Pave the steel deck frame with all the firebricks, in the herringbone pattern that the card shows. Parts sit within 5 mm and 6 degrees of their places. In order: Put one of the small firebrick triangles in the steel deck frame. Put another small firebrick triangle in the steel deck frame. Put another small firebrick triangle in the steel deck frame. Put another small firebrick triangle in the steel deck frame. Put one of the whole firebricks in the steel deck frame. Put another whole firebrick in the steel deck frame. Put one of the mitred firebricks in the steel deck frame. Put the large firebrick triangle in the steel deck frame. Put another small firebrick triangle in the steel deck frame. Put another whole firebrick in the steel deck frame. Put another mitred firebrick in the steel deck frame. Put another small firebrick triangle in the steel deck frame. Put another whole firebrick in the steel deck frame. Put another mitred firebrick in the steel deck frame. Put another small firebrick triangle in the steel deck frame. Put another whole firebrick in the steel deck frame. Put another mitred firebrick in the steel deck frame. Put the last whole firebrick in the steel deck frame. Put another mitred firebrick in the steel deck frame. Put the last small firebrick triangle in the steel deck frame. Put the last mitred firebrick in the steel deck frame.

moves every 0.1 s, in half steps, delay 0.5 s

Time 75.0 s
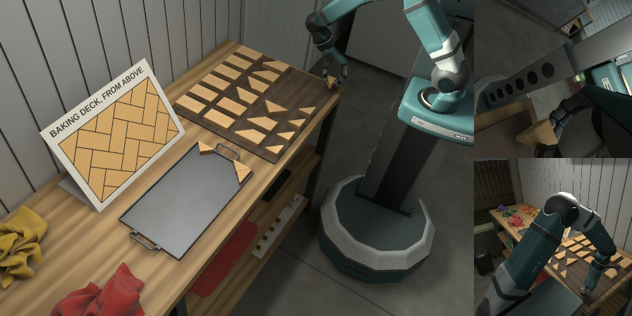C549 R601762577488595472597506478023t515526624i521567625m504560625e633651555

R493500493498492504500
R483500485497484510500
R470498473495470518500
R457498464492456525500
R449496460490450527500
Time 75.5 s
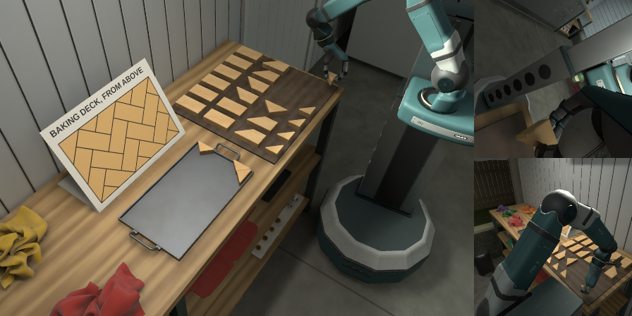C549 R601759577488595472597505478022t515526624i521566625m504560625e634649555

R447498457490446527500
R442498453487438531500
R434498446487432533500
R430498444489428533500
R428498444489428533500
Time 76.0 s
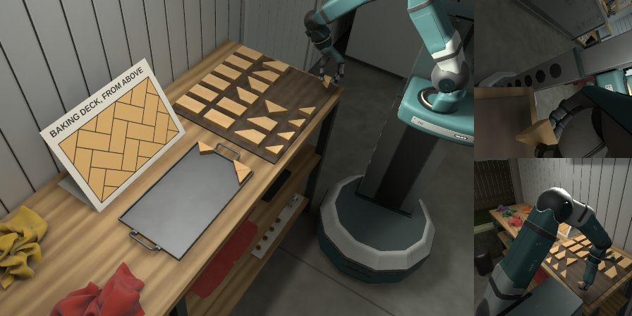C549 R595759571484592465599517499022t515526624i521566625m504559625e633648550

R428498446491426531500
R426498446494426530500
R426498444494426530500t500512497
R425498442496424530500
R425498442498424528500
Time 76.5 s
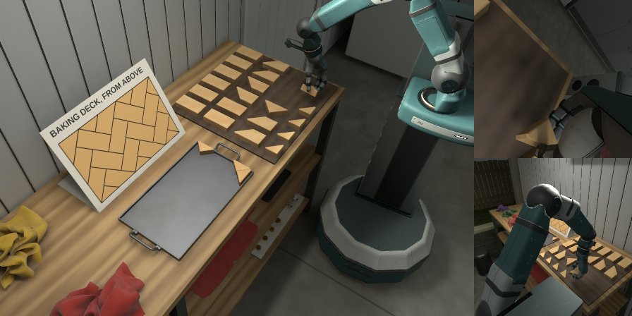C549 R578759557486583445575545549022t515526624i521566625m504559625e631646542

R423498439500424528500
R423498437502424528500
R423498433504424528500
R423500433506426527500
R423500431508426527500
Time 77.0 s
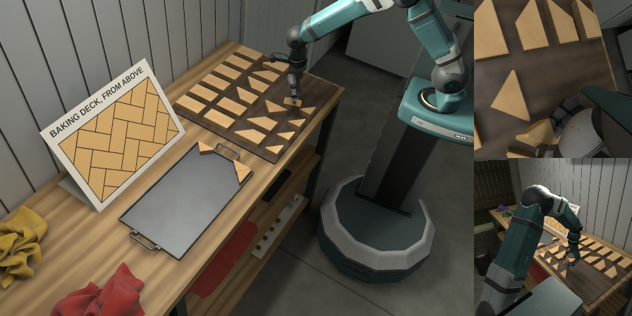C549 R559758540507578437513561578021t515526624i521566625m504559625e626648534

R424500429512426529500
R426500428514426529500
R426500428516426529500
R426500426518428530500
R426502426520428530500
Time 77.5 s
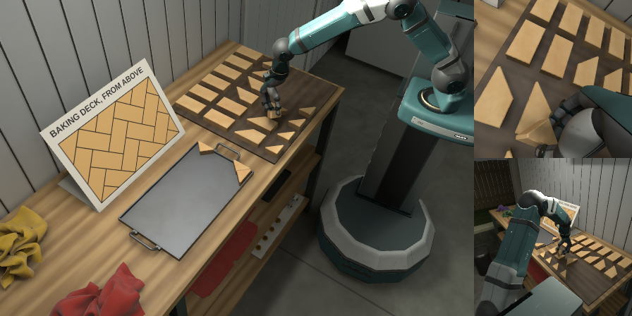C549 R539758524529584453445554564021t515526624i521566625m504559625e619654526

R428502426522430530500
R434504430524436530500
R439504435522442530500
R443504441522448528500
R450504448522454526500
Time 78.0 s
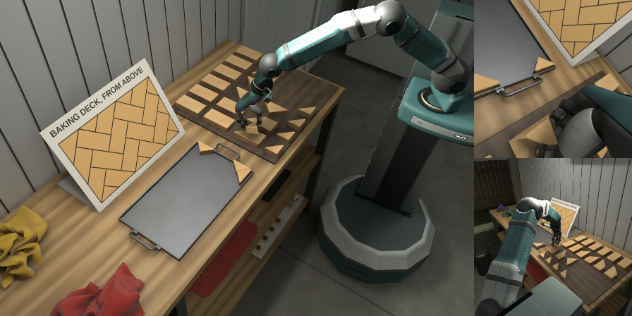C549 R518759507528595486406530515021t515526624i521566625m504559625e612662518

R461504459516466519500
R474502474511478513500
R489500487505490508500
hold
R500498498
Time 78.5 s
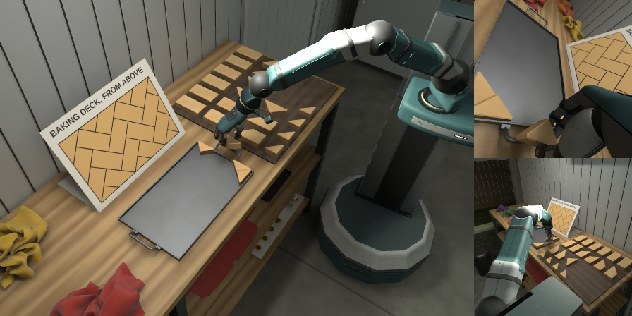C549 R500760490502599517408508462021t515526624i521566625m504559625e606673509

hold
R500504500
R500514500
R500526498
R500532498
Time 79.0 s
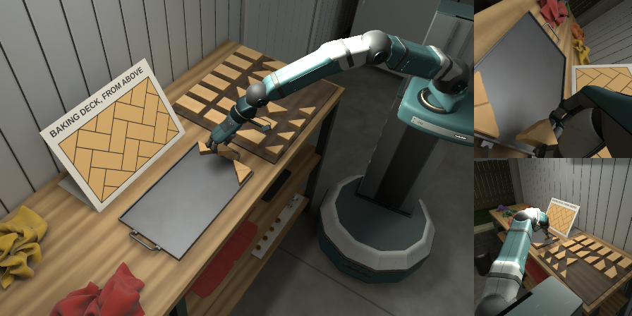C549 R493760485487596525416503446021t515526624i521566625m504559625e604677506

R500532498
R500530500
R500526500
R500522500
R500516500
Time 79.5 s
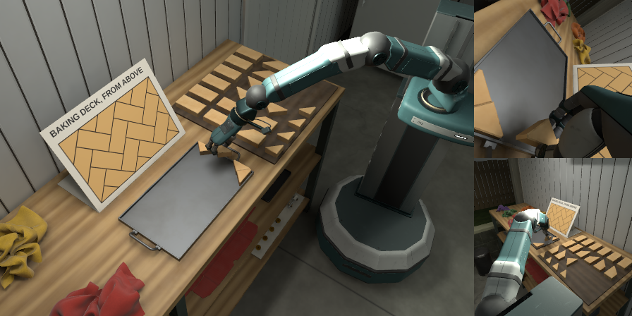C549 R493763484487596525416503446021t515526624i521566625m504559625e603679506

R500508500
hold
hold
hold
Rt500506499i500496499m500497499
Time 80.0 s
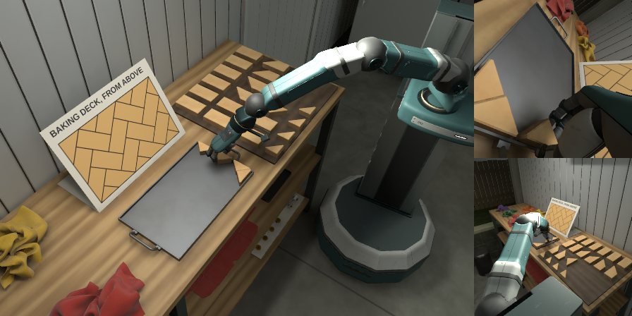C549 R493771484487596525416503446021t515526624i521566625m504559625e602683506

Rt501500500i500499500m500499500
Rt500498500i500502500m500502500
Rt500496500i500504500m500505500
Rt500495500i500506500m500512500
Rt500495500
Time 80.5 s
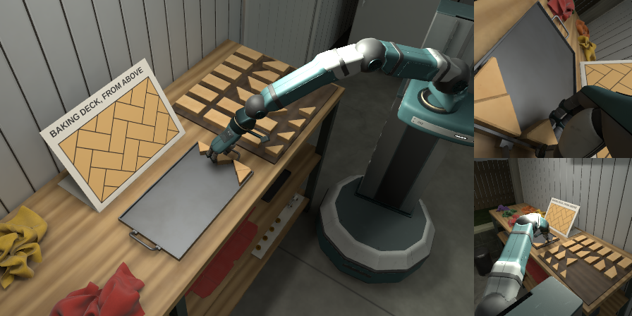C549 R493772484487596525416503446021t515526624i521566625m504559625e601683506

Ri500502500
Rt501501500
R500492500
R500478500
R498466504500502500500
